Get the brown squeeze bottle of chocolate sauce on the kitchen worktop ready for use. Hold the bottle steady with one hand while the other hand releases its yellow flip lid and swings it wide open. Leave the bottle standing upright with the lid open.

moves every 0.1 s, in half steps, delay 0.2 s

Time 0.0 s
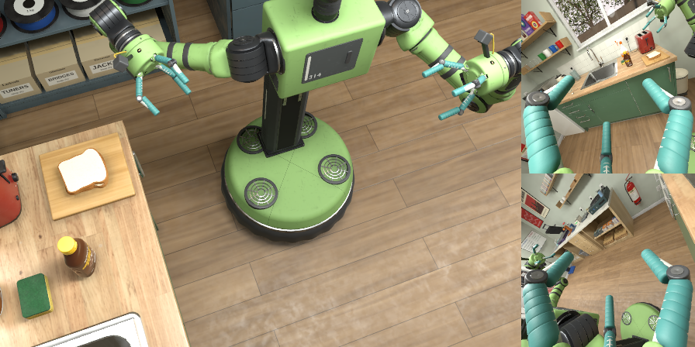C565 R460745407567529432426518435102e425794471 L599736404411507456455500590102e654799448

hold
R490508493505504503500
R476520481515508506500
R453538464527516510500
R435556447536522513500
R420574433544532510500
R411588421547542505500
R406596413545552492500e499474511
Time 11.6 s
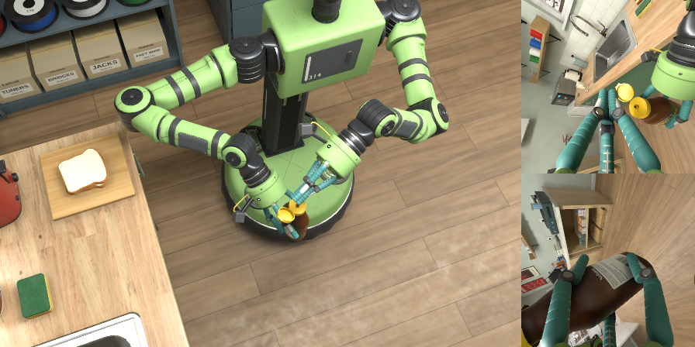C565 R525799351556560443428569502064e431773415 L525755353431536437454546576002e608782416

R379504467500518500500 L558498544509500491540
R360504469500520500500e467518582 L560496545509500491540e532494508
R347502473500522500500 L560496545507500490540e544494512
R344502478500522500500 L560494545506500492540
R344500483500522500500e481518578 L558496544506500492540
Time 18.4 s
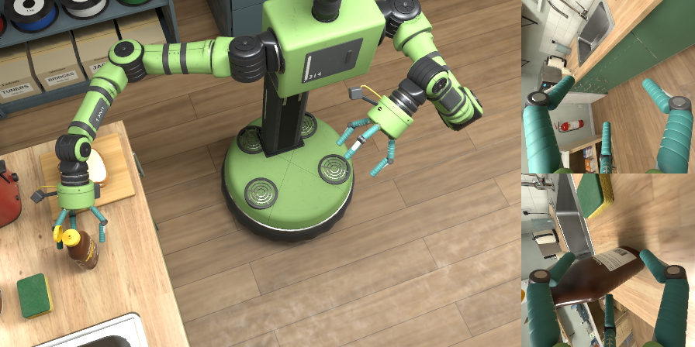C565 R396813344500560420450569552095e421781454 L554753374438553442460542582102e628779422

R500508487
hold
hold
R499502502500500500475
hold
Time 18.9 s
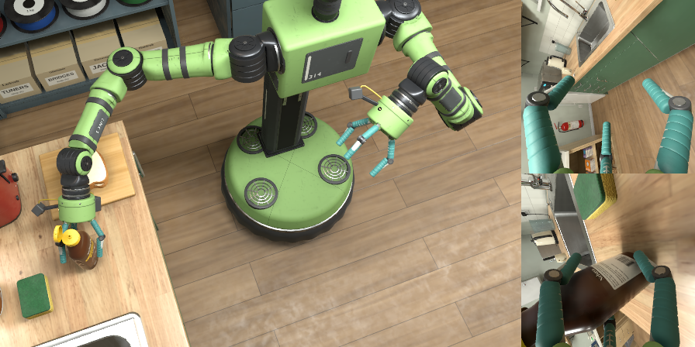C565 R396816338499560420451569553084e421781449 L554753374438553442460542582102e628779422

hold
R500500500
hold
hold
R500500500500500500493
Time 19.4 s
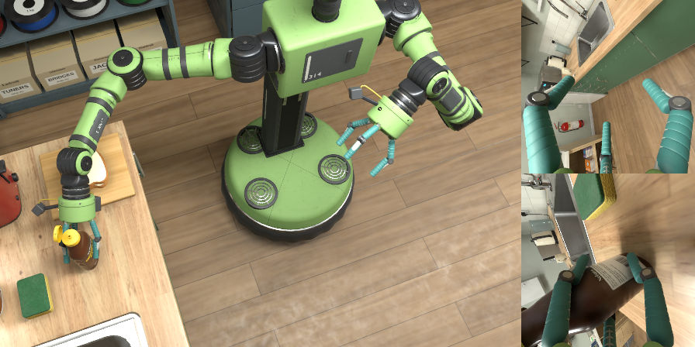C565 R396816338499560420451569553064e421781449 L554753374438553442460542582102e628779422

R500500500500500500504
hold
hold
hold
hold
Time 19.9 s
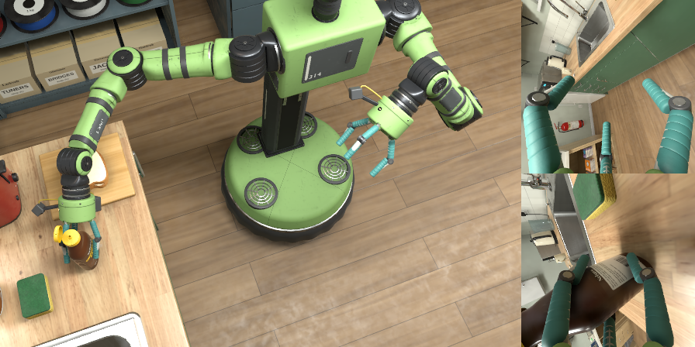C565 R396816338499561420450569553064e421781449 L554753374438553443460542582102e628779422

R500484500 L496502498500500500460
R504468500498498499500 L495504497499500502460
R520448504498494499500 L490506497498500504460
R543438509498488499500e500502513 L490508497495500504460
R573438516498480499500 L488508498495500504460
R600444521498474499500 L487510495493500505460
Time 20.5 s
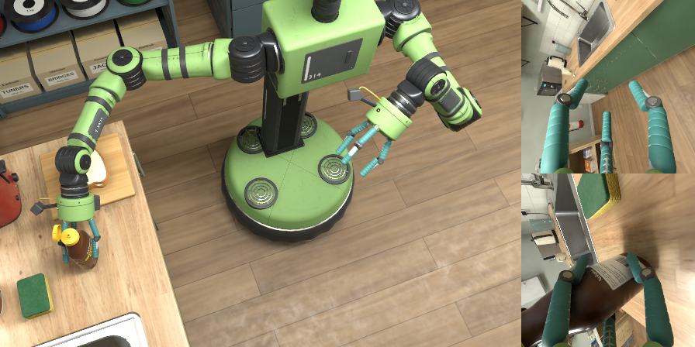C565 R397813338500560420450569552064e421780450 L553754373437553442460542582062e628780422

R625456521500470500500 L485510494494498506472
R639466520500468500500 L485512494494498508500
R651474515500468500500e500498513 L484512496494498508500
R655482510500468500500e500500504 L486514497492500507500
R657486507500470500500e500504491 L484512496493500505500
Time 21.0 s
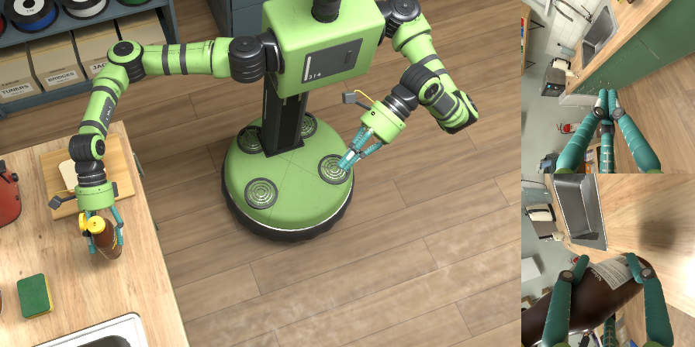C565 R416803342513560421442569543064e421780455 L550756372436548440458543580002e627783422

R656490504501472498500 L485512494494498506500
R657494502499472497500 L485512494495498504500
R656496501499474497500 L486514497495498504500
R655498503498476499500 L486514497495500504500
R655498503500476500500 L485514499495500504500
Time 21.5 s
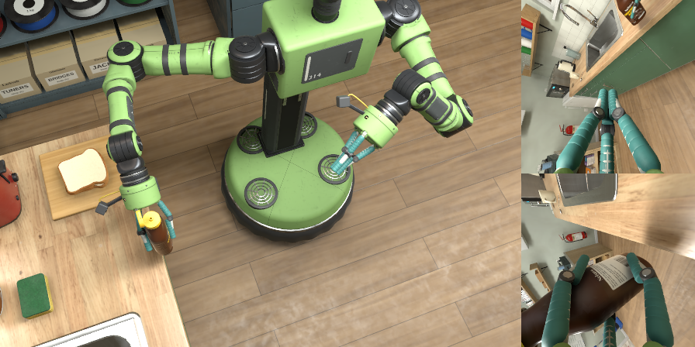C565 R448800343529560426434569530064e421779453 L546758371434542437455545577002e626788422

R656498506500476500500e508494438 L487514500495500504500
R655498508500476500500 L487514500495500504500
R654496512500478500500 L487514500
R653496516500478500500 L485514499496500503500
R652494522500478500500 L484514496496498503500
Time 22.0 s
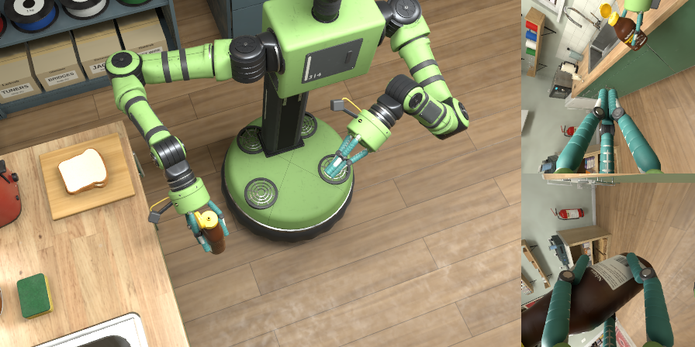C565 R480800343541560431430569519064e422777442 L544761371434538436454546576002e625792423

R649492527499478497500 L485512494
R638492530499480497500 L485512494498500504500
R622492531501482498500 L488510493498500504500
R598490529500484500500 L489508494
R574490526500486500500 L493504496
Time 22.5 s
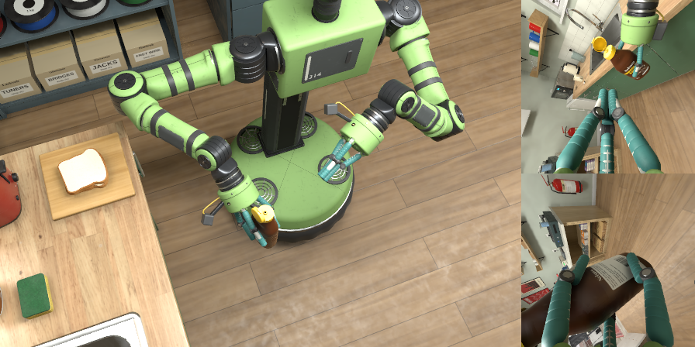C565 R511799347551560438428569508064e426774425 L540764370433536435452547574002e623795423

R545492517 L496502498
L498500499
hold
R499498502
hold
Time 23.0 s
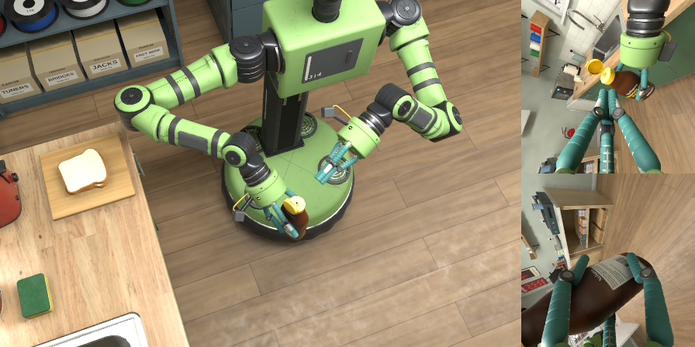C565 R525798352556560443428569502064e431773415 L539765369433534434452547574002e622796423

hold
hold
hold
L503498504
L505498507
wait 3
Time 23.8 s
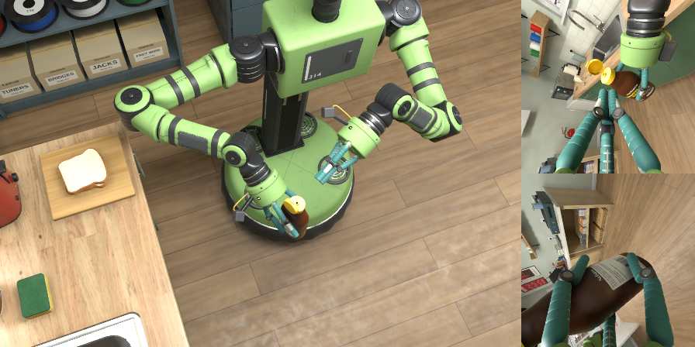C565 R525798352556560443428569502064e431773415 L539765369433534434452547574002e623796423

hold
L483496482
L466492462499502497500
L446490444
L437492439
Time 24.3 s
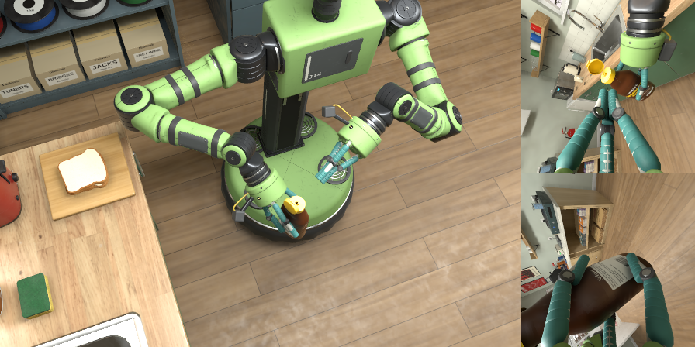C565 R525798352556560443428569502064e431773416 L539765368433534434452547574002e623796423

L440496443
L445494450
L455496458
L459496462
L464496465
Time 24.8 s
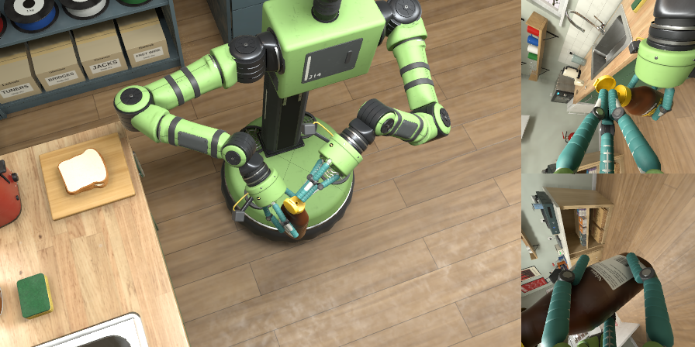C565 R525798352556560443428569502064e431773415 L527763356433535435453547575002e612790418

L469498470
L474498477
L482500483
L489500492
L497498496
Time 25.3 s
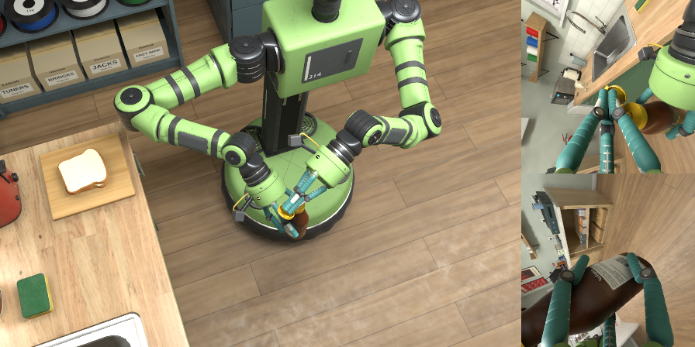C565 R525798352556560443428569502064e431773416 L520763350433535435453548574002e605787416

L507486508
L517472516e509494500
L525456525
L528448528
L522458523
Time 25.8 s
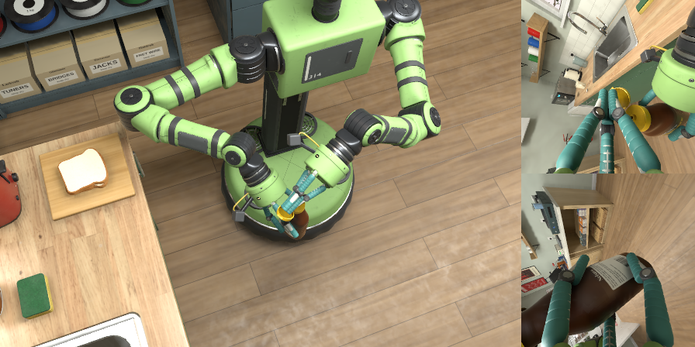C565 R525798352556560443428569502064e431773416 L521761350433535435453548574002e604786416

hold
hold
hold
hold
hold
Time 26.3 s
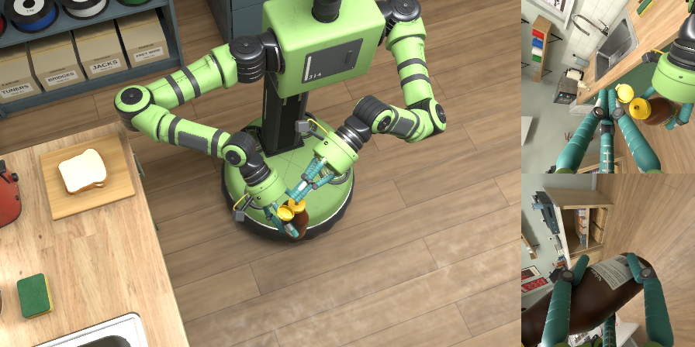C565 R525798352556560443428569502064e431773415 L524755354433535435453548574002e606782416

R484500496500502500500 L516498513504500497500
R465502488500506500500 L532498526506500494500
R434504479500512500500 L547496539508500493500
R409506474500514500500 L555496545509500491540
R381506473500518500500 L559496547509500491540
R359504470500520500500e464512585 L559496547507500490540
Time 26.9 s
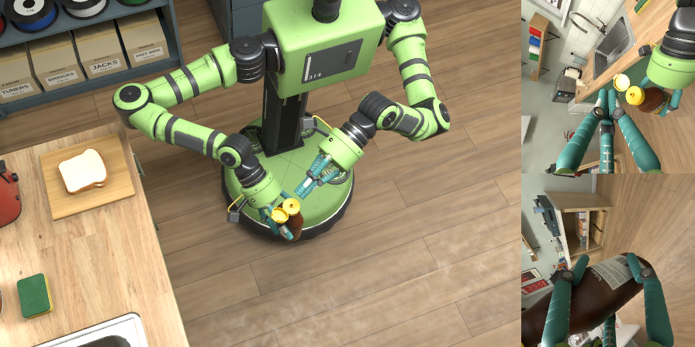C565 R521799350555560442428569504064e430773418 L528754356434538436454547575002e610782416

R348502476500522500500e472514591 L559496547507500490540
R343502480500524500500e477516590 L559496547506500492540
R344500487500524500500e482518585 L558494544508500493540
R345498490500524500500 L554496543508500493523
R344498494500522500500 L548496537508500493500
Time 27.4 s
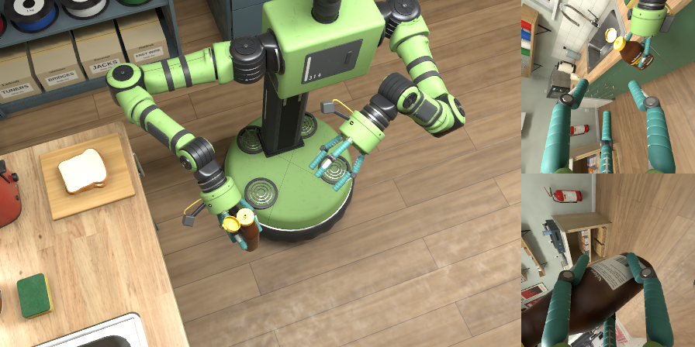C565 R494800345546560435429569514064e423776435 L540754366436545438456545578080e619781418

R344500496500522500500 L542498531506500494500e527498510
R343500498500524500500 L535498528505502496500e517498507
R343500500500526500500 L531498523505500496500
R343498500500526500500 L524498519
R343500500500526500500 L519498515502500496500
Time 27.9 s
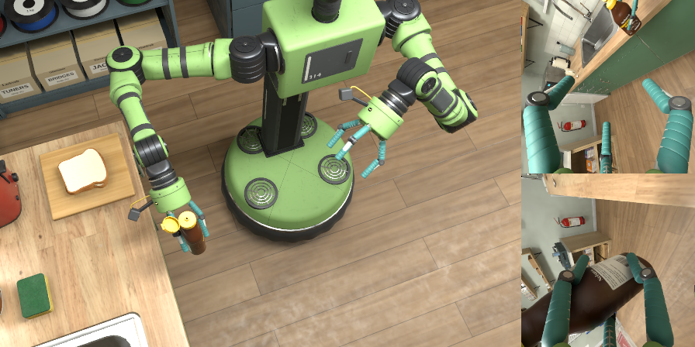C565 R461800343535560428433570525064e421779450 L550753373438551440458544580102e626779421

R343506498500528500500e500506516 L513500509
R344510496499530502500e501508507
R344516492499532502500e500506496
R348522487500532500500e500502487
R362530483500532500500e500502475
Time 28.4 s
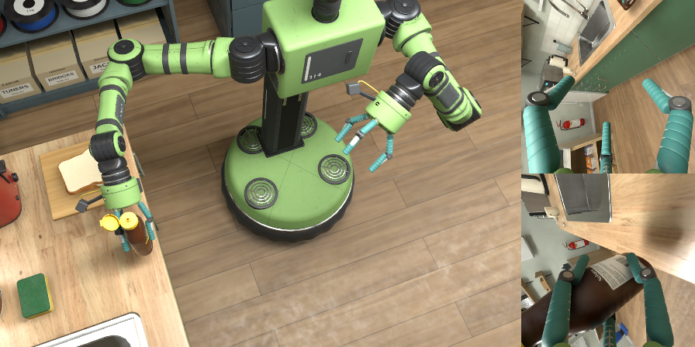C565 R429801343521560423439570537064e421780455 L553753376439553441459543580102e628779422

R382536480500532500500
R407544482501526503500
R433546485501520503500
R462544491499512502500
R482540495
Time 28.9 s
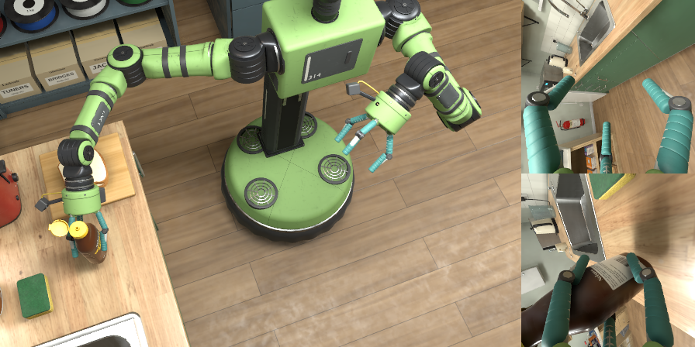C565 R402808339504560420448570549064e421781451 L553753376439553441460543581102e628779422

R496530498500502500500
R500520500
R503508499
hold
hold
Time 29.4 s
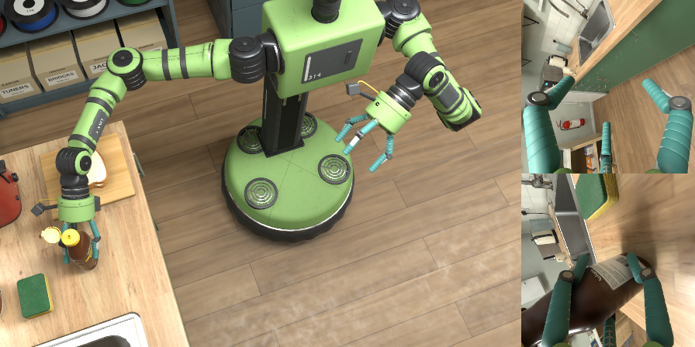C565 R396816338500560420450569552064e421781449 L553753376439553441459543581102e628779422

hold
R502500501500500500526
hold
hold
R499502502
hold
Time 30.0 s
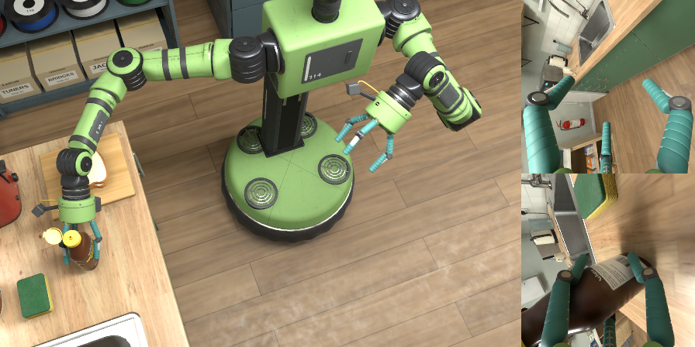C565 R397816338500560420450569552074e421781449 L553753376439553441459543581102e628779422

hold
R499498506
R500494518
R501486537
R501478557
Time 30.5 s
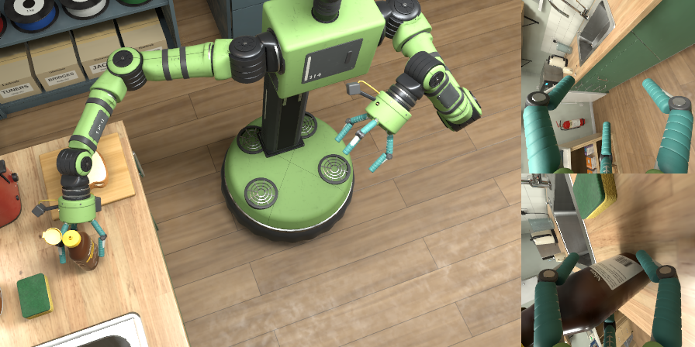C565 R396816338500560420450569552090e421781449 L553753376439553441459543581102e628779422

R501468575e503506572
R500458589e506506582
R501450596500500500512e510504587
R501446600e515504587
R501448596e518502582
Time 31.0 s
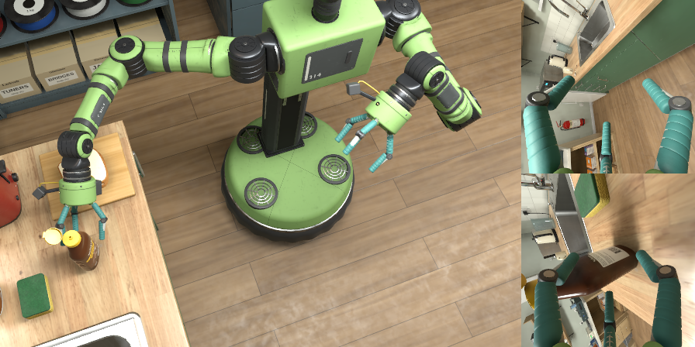C565 R397812349499560420450569552090e421781460 L553753376439553441460543581102e628779422

R501454587
R501462571
R500470555
R499480536
hold
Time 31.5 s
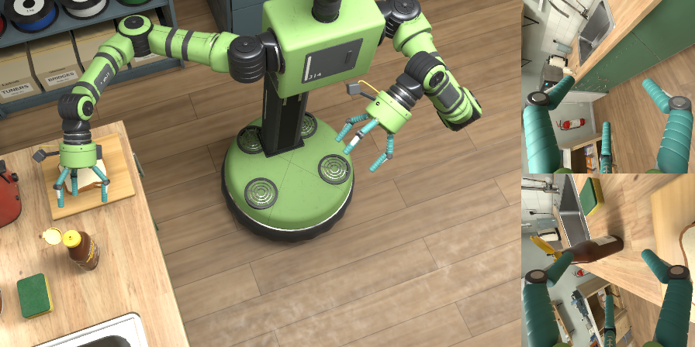C565 R397801368499560420450569552102e425782477 L553753376439553441459543581102e628779422

R501496507
hold
hold
hold
hold
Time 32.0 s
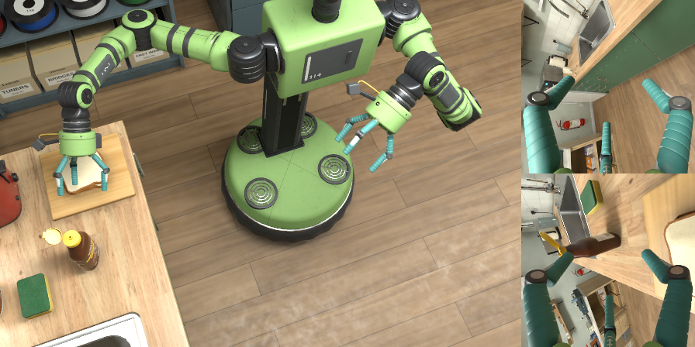C565 R397799373499560420450569552102e426781480 L553753376439553441459543581102e628779422

hold
hold
hold
hold
hold
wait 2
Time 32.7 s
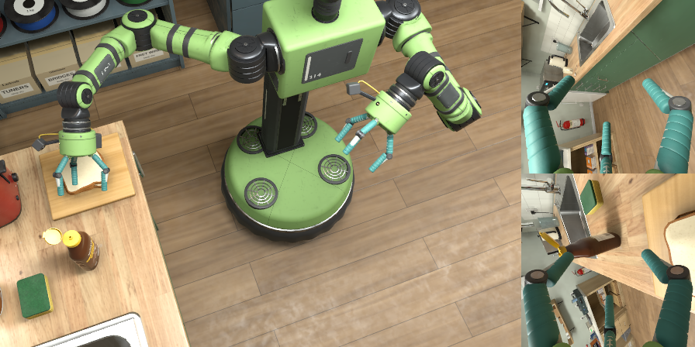C565 R397799373499560420450569552102e426781480 L553753376439553441459543581102e628779422

hold
hold
hold
hold
hold
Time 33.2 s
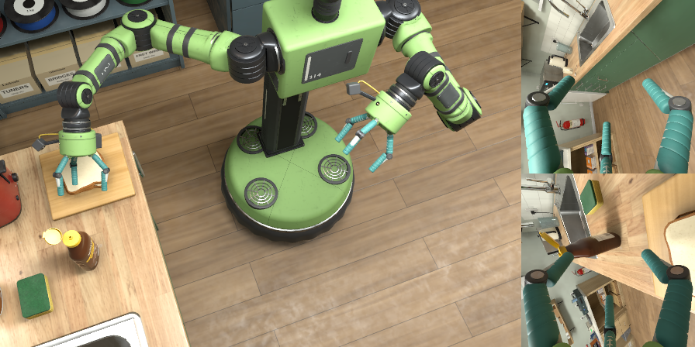C565 R397799373499560420450569552102e426781480 L553753376439553441459543581102e628779422

done
